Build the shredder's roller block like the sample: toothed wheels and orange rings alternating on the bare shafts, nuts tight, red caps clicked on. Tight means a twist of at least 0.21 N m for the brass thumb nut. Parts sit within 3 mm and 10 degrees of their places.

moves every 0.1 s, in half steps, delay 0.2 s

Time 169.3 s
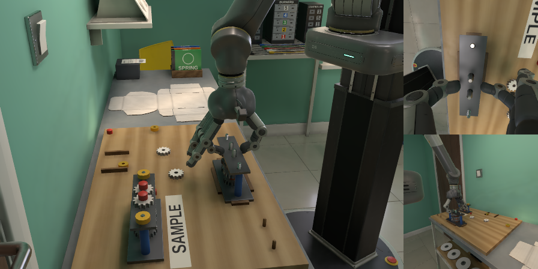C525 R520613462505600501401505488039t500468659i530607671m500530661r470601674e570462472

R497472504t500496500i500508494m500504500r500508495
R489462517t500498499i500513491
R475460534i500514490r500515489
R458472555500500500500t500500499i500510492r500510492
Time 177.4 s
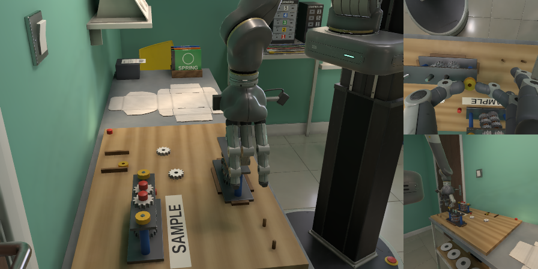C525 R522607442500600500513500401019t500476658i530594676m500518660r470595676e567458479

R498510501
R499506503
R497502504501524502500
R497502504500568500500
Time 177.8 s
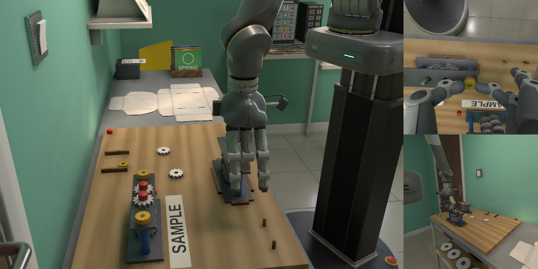C525 R522610442500600500513500401019t500477658i530594676m500519660r470595676e566459478

R497502504500598500500
R499502503500606500500
R499502503500606500500e537514464
R500502504500608500500
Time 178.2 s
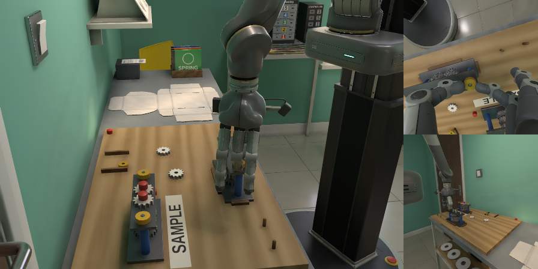C525 R522610442500600500470500405019t500477658i530594676m500519660r470595676e570460475

R500502504502608499500
R500502504502606499500
R502502503500606500500
R502502503500608500500
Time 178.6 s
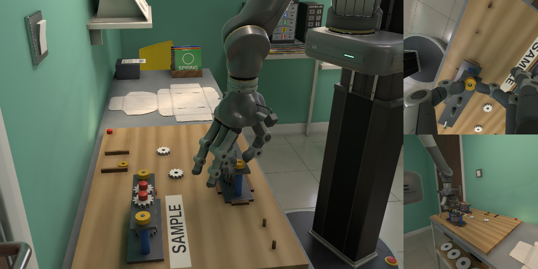C525 R522610442500600500410500457019t500477658i530594676m500519660r470595676e578463468

R501502502500606500500e543528462
R503502501500606500500
R503502501500582500500
R503502501500540500500
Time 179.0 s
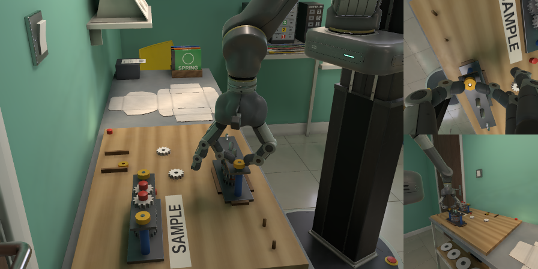C525 R522610443500600500407500536019t500477658i530594676m500519660r470595676e586467460

hold
R502502499
hold
Rt500504498m500493497
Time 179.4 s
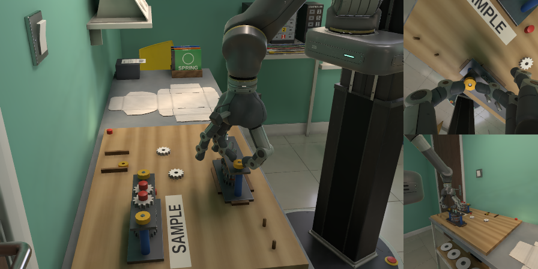C525 R522610443500600500427500568019t500477658i530594676m500519660r470595676e590470457

R502498499t500499500m500499500
Rt500498500m500501500
R502498499t500497500m500503500
R502498499500476500500t500498500
R500498500500436500500i500502499m500503500r500502499
R498500501500408500500i500515492r500515492
R499500503500400500500i500517491r500522487
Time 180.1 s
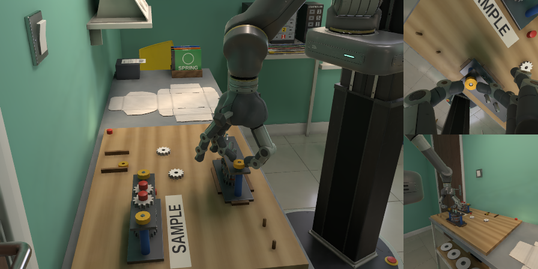C525 R522609443500600500417500556023t500475658i530594676m500521661r470595676e589469458

R500498500500398500500t500501500i500517490r500522486
R500498500500398500500i500515490m500500499r500514490
R500500500500400500500i500513490r500509493e469486526
R500500500500400500500i500509492
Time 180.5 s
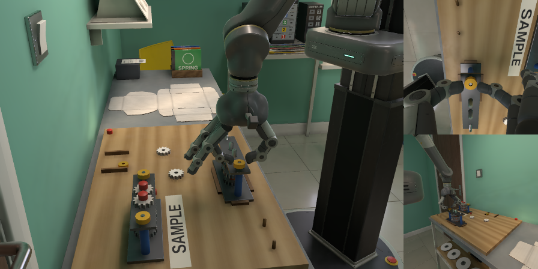C525 R522609443500600500402500482024t500475658i530612667m500523661r470618663e581464465

R501500502502400499500i500505495r500503497
R499498503502400499500r500503497
R498500501500400500500i500502499
R500500500500400500500r500504496
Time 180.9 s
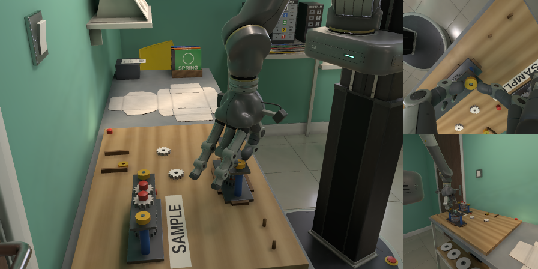C525 R522609443500600501442500418024t500475658i530623658m500522660r470622660e574461471

R500500500500400500500
R500500500499400498500r500505496e471496525
R500500500499400498500r500503497
R500500500500400500500r500503497
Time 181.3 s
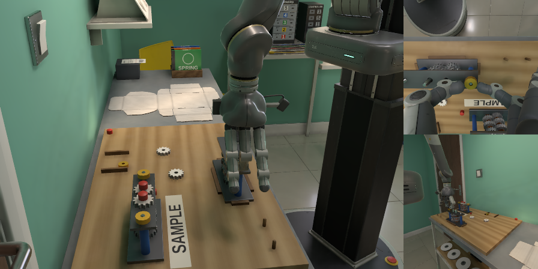C525 R522609443500600500517500401024t500475658i530625657m500522660r470622660e567459478

R500500500500400500500r500501499
R500500500500400500500
R498500501500400500500
R501500502500400500500
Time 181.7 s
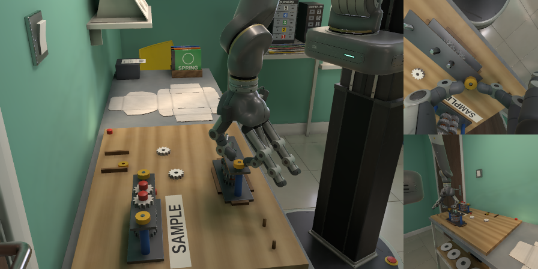C525 R522609443500600500582500442024t500475658i530625657m500522660r470625657e560459484

R500500500500422500500
R500500500500464500500
hold
hold
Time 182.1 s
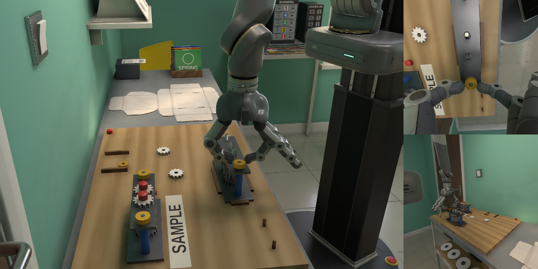C525 R522609443500600500600500503024t500475658i530625657m500522660r470625657e554459490

hold
R498500501500506500500t500505500m500495500
R500500500500508500500
R500500500500510500500e508498493
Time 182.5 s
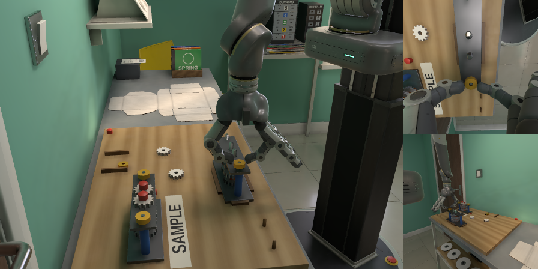C525 R522609443500600500600500503023t500475658i530625657m500522660r470625657e554459490

R500500500500520500500t500499500m500499500e511498491
R500500500500552500500t500503498i500498501m500493496r500497503
R500500500500582500500t500507496i500495505m500486493r500493506
R500500500500596500500t500510494i500493506m500482490r500493506
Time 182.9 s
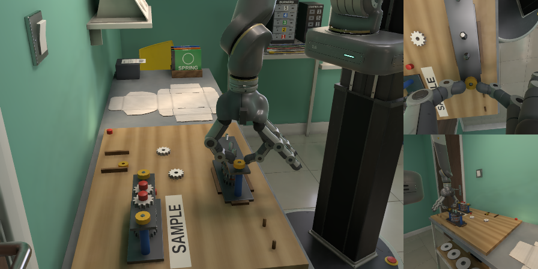C525 R522609443500600500599500488019t500478658i530625657m500521661r470625657e555459489

R500500500500600500500i500492506r500492506
R500500500500600500500t500511494i500492506m500481490r500492506e531500469
R500500500500598500500i500492506r500492506
R500500500500598500500i500492505r500492505
